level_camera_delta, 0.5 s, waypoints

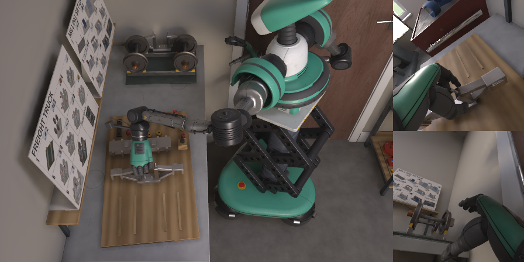R 151 1252 1426, -98 15 -14, -18 -95 24, 96, tips 15 -12 123, 21 106 124, 4 106 125, -13 107 122, -28 104 102. L -223 1221 751, -6 100 0, -10 0 100, 22, tips 15 -21 124, 15 -72 126, 6 -44 74, -10 -40 66, -21 -39 59. Base. Camera 1299, -1 79 61, 100 1 0

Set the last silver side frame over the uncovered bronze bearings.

R500500500t500500500i500500500m500500500r500500500l500500500 L499504500500500500492t500495500i500506500m500500500r500500500l499500500 B500500500
